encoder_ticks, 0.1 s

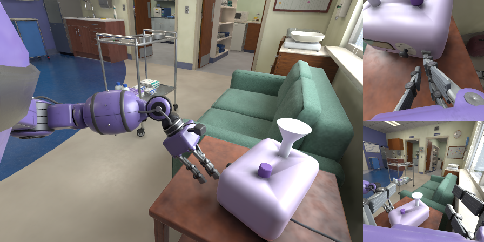R joints 25 51 43 132 -79 53 -13, 534 -253 422, 71 70 -7, 69 -71 -15, 128. L joints 44 58 -18 115 -105 60 -31, 545 109 62, 23 -62 -75, -94 -35 0, 14. Torso joints 289. Camera 164 -116 486, 64 58 -49, 68 -73 3
2334,2633,2534,3545,1147,2653,1898,128,2548,2708,1839,3355,850,2730,1697,14,289

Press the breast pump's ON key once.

2334,2632,2535,3542,1150,2654,1894,128,2559,2696,1825,3358,832,2732,1714,14,289
